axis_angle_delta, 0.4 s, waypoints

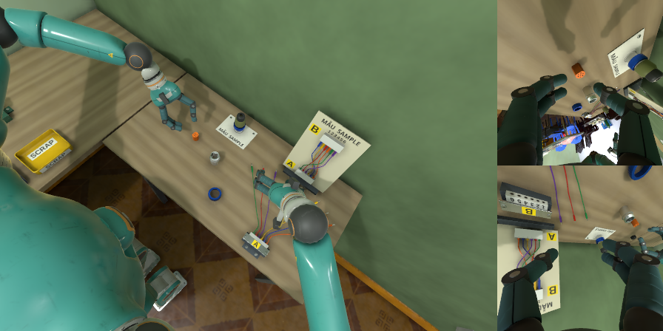R 517 -197 164, 45 47 -76, -54 82 19, 66, tips 0 -42 145, 12 41 147, -12 41 147. L 511 161 78, 9 -54 -83, 80 -46 39, 39, tips 0 29 145, 12 -27 147, -12 -28 147. Camera 235 -237 794, 38 18 -91, 65 -75 12

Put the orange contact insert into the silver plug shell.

right position: 0.0 0.0 0.0; rotation: 0.12 0.99 0.09 0.4; gripper: 6.6; thumb: 0.0 0.0 0.0; index: 0.0 0.0 0.0; middle: 0.0 0.0 0.0
left position: 0.2 -0.6 -0.2; rotation: 0.20 0.47 0.86 46.4; gripper: 4.0; thumb: 0.0 0.1 0.0; index: 0.0 -0.1 0.1; middle: 0.0 -0.1 0.0
